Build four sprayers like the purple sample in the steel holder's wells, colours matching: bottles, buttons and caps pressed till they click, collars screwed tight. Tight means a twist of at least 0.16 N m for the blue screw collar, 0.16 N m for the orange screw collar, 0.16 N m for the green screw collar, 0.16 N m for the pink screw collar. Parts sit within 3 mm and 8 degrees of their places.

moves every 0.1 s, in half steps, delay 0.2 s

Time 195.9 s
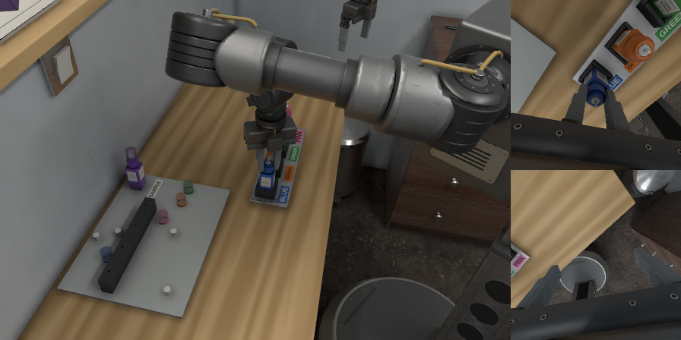C543 R579656558500600500569500573110e637569564 L513681447500600500599500512026e482581404

L501500498500612500500
L501500498500612500500e502494505
L501500498500608500500
L501500498500596500500
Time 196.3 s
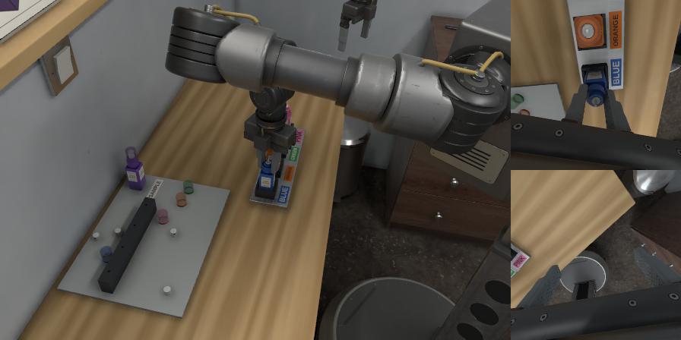C543 R579656558500600500569500573110e637569564 L513681446500600500573500432026e483579405

L501500498500580500500e501492503
L501500498500562500500
L500500500502544501500
hold
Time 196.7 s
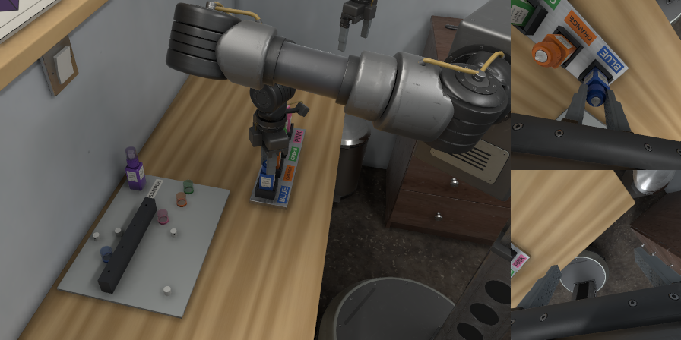C543 R579656558500600500569500573110e637569564 L513681446500600500525500403026e483578405

L500500500500508500500
hold
hold
L501500498500516500500
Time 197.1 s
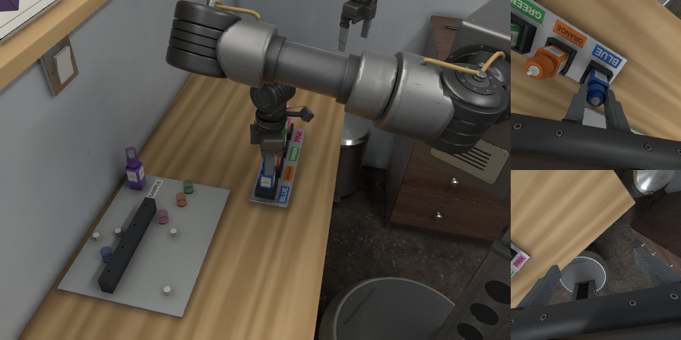C543 R579656558500600500569500573110e637569564 L513681446500600500506500400026e483578405

L501500498500530500500
L500500500500524500500
L500500500500512500500
hold
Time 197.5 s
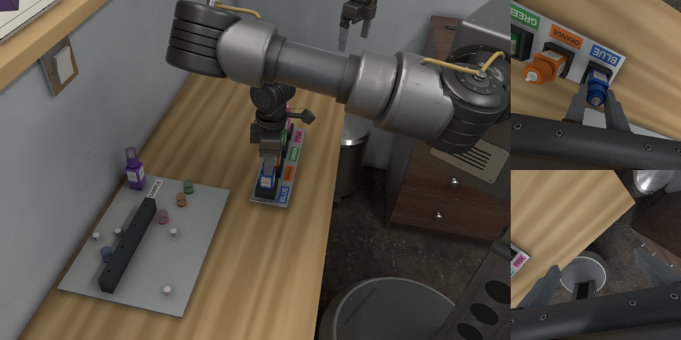C543 R579656558500600500569500573110e637569564 L513681446500600500493500400026e483578405

hold
L500500500500502500514
hold
hold
hold
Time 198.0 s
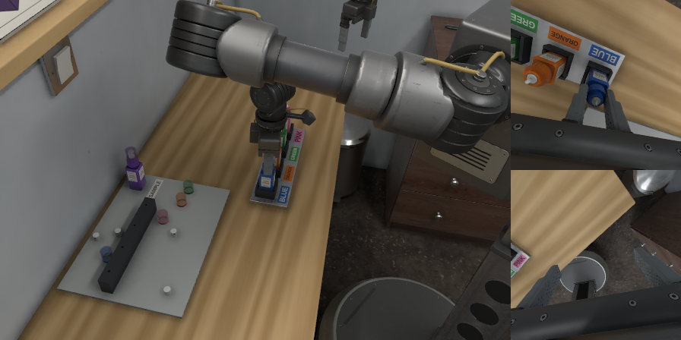C543 R579656558500600500569500573110e637569564 L513681446500600500492500400026e483578405

L501496498
L501478498500498500500
L498456499500492500500
L485444500500478500500
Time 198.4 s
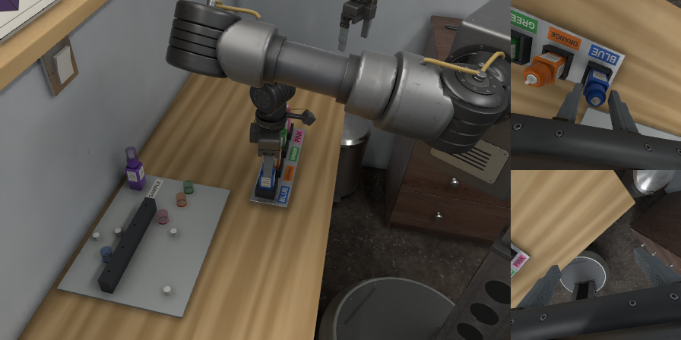C543 R579656558500600500569500573110e637569564 L513681446500600500491500400040e483577405

L466448499500464500500e500458468
L441472491500452500500e496478457
L418502480500444500500e491500447
L403530463500436500500e486524434
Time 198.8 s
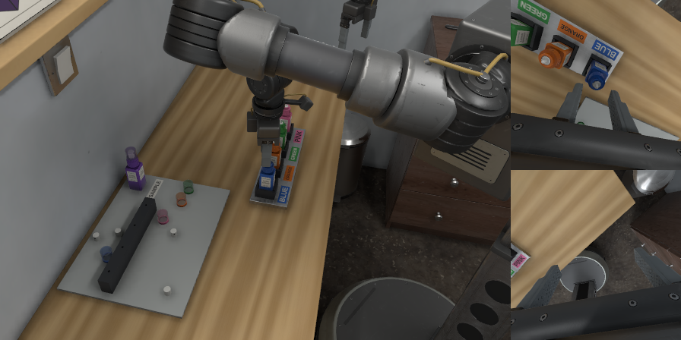C543 R579656558500600500569500573110e637569564 L510671446500600500505500400040e483570401

L395542451500430500500e484542427
L398546437500428500500e485560419
L401546430499426502500
L406544423499426502500
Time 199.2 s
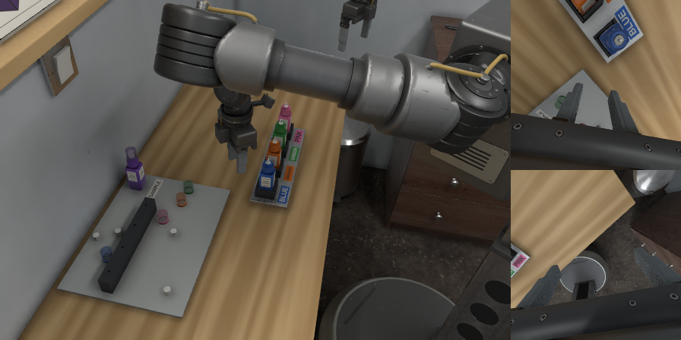C543 R579656558500600500569500573110e637569564 L489676439500600500552500415040e480577384

L410542423499428502500
L421538427500436500500
L431534436502444501500
L446530446501454503500
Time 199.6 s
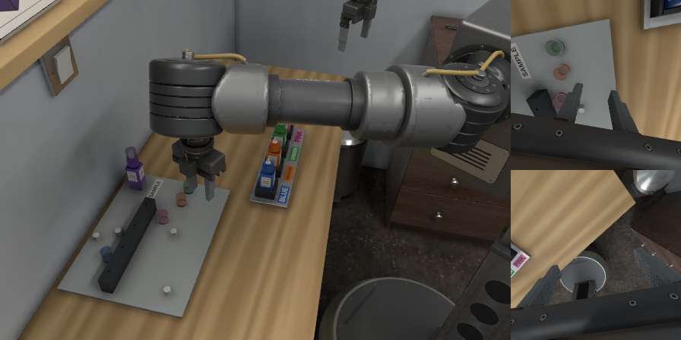C543 R579656558500600500569500573110e637569564 L470685423500600500587500451040e480585371

L461526458499462502500
L476522473499474502500
L486518486500484500500
L493510495
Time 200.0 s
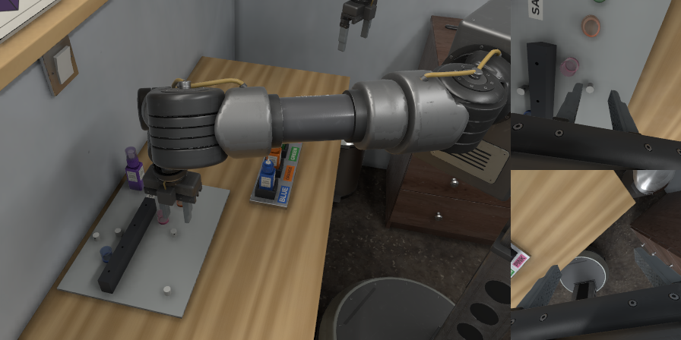C543 R579656558500600500569500573110e637569564 L461690414500600500597500477040e480588366

L498502499500498500500
hold
hold
hold
L500520500500500500490
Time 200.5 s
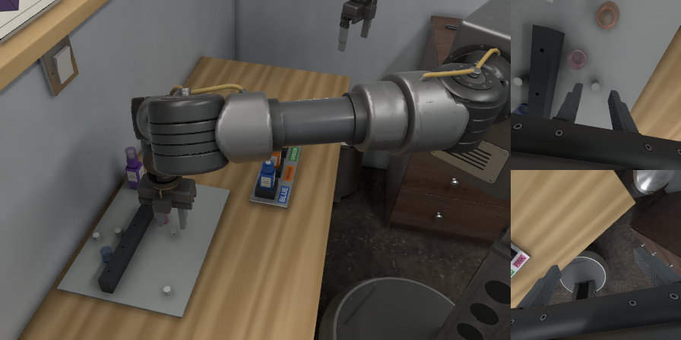C543 R579656558500600500569500573110e637569564 L459693412500600500599500485040e481590365

L500538500
L501542498
L500532500
L500518500
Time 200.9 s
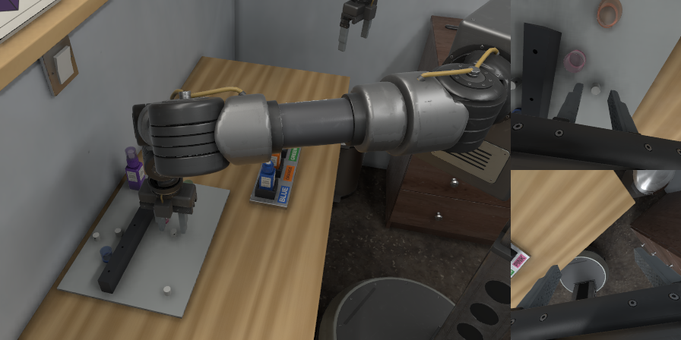C543 R579656558500600500569500573110e637569564 L459697412500600500599500485031e480592366

hold
hold
hold
hold
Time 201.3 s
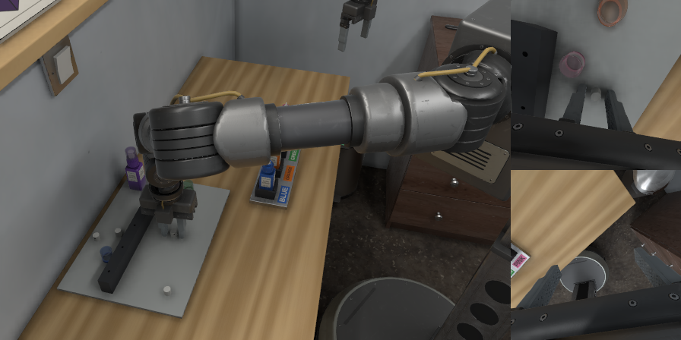C543 R579656558500600500569500573110e637569564 L459701412500600500599500485030e480595367

hold
hold
L500500500500500500477
hold
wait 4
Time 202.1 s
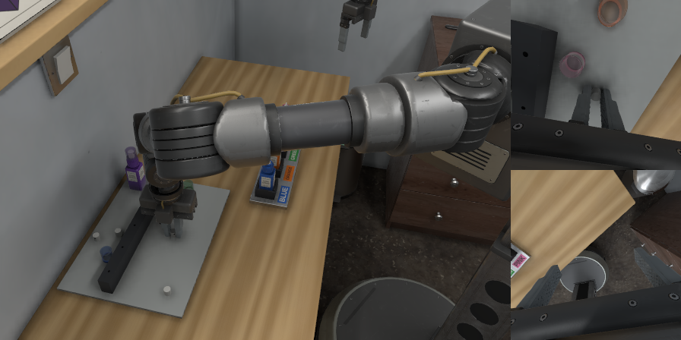C543 R579656558500600500569500573110e637569564 L459701412500600500599500485014e480595367

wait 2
L504478501
L508456507
L522440531e498462506
L541436553
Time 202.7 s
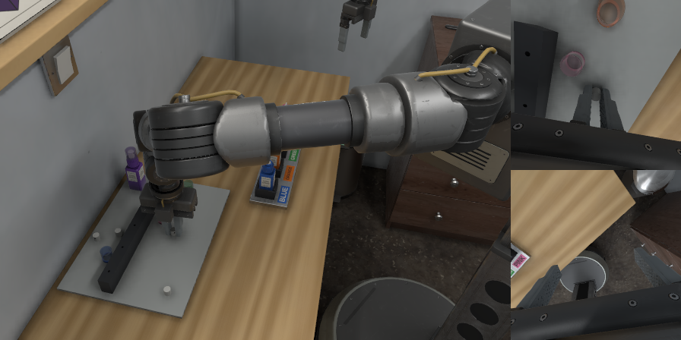C543 R579656558500600500569500573110e637569564 L459698412500600500599500485013e480594367

L557440579
L568448594
L574456601
L577462604
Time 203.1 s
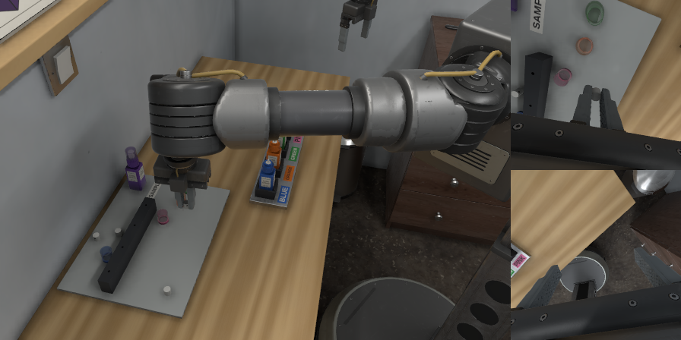C543 R579656558500600500569500573110e637569564 L468686424500600500599500485013e480587371

L575466602e505478599
L577466604
L577466604
L578466605
